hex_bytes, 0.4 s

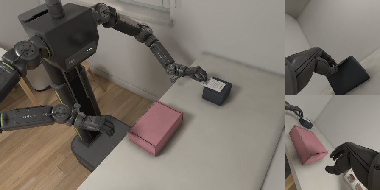R -210 714 511, 42 91 -5, 90 -42 -10, 26, tips 13 20 105, 17 59 105, 3 59 105, -10 59 102, -23 61 92. L 265 787 864, 73 45 -52, -37 89 26, 0, tips 13 -33 104, 18 -44 106, 3 -45 106, -10 -44 102, -24 -40 92. Base. Camera 1665, -7 71 70, 100 9 0

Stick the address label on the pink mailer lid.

7FD804804800800800ACC8008008008008008008008008008008008008008008007F8774750800800800FFF800800800800800800800800800800800800800800800800800800
